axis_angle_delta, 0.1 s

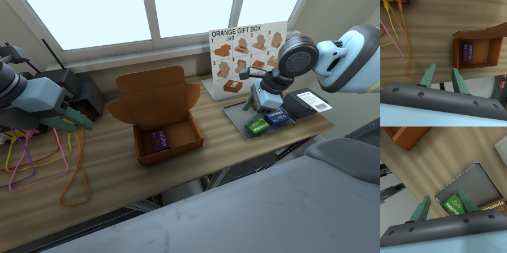R 416 -317 105, 7 16 -98, 91 -42 -1, 66. L 446 176 203, 14 -18 -97, -23 -96 14, 40. Base. Head -18 53. Camera 186 -23 446, 57 -19 -80, -31 -95 0

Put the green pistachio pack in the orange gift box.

right position: -0.1 -3.8 -0.6; rotation: 0.00 0.00 1.00 15.0
left position: 0.0 0.0 0.0
head: 0.1 0.0
